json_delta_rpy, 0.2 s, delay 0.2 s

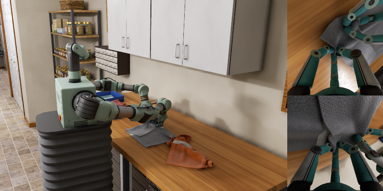R 634 202 29, 14 58 -80, 3 80 59, 3, tips 0 -9 148, 8 5 148, -8 6 149. L 589 272 33, 6 -41 -91, 13 -90 41, 6, tips 0 10 146, 8 -5 146, -10 -9 146. Base. Camera -193 -1433 765, 38 88 -28, 92 -39 1

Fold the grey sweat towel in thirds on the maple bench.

{"left": {"position": {"x": -0.4, "y": 3.1, "z": 0.7}, "grip": 0.09, "thumb": {"thumb_x": 0.0, "thumb_y": 5.8, "thumb_z": 3.0}, "index": {"index_x": 5.7, "index_y": -3.2, "index_z": 4.3}, "middle": {"middle_x": -5.6, "middle_y": -3.2, "middle_z": 4.3}}}
